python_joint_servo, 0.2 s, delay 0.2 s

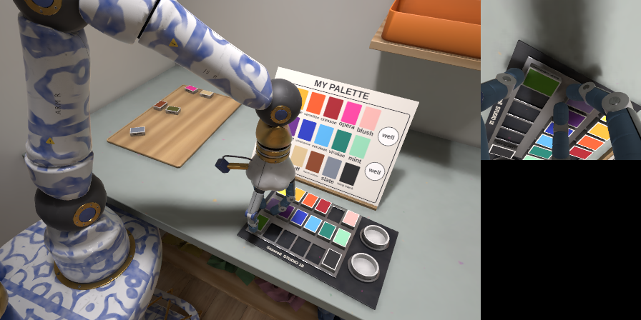R joints 20 7 -43 119 7 54 -55, 243 -309 37, 2 -1 -100, 98 -18 2, 40, tips 0 -53 147, 13 8 147, -13 8 147. Torso joints 372. Base. Camera -199 -407 540, 72 26 -64, 37 -93 4
arm.servo_j([0.347, 0.129, -0.742, 2.085, 0.117, 0.947, -0.968])
arm.gripper.move(0.040)
arm.move_thumb(0.000, -0.053, 0.147)
arm.move_index(0.013, 0.008, 0.147)
arm.move_middle(-0.013, 0.008, 0.147)
torso.move(0.372)
base.move(0.000, 0.000, 0.000)

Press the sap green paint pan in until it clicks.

arm.servo_j([0.360, 0.133, -0.724, 2.069, 0.204, 0.912, -1.007])
arm.gripper.move(0.039)
arm.move_index(0.014, 0.008, 0.147)
